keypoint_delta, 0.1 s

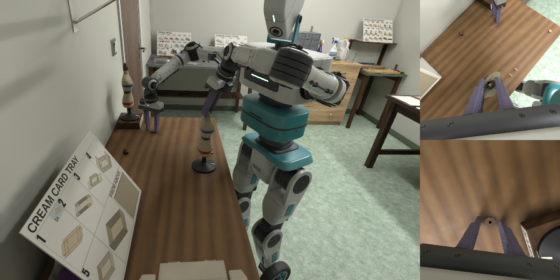R -273 653 1261, 1 100 0, -92 1 40, 45. L 14 398 960, -31 92 23, 58 0 82, 25. Base. Camera 667, 3 48 88, 100 -7 0

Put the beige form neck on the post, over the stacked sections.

R499501500500500499500500499 L500500500506501510491501489 B500500500
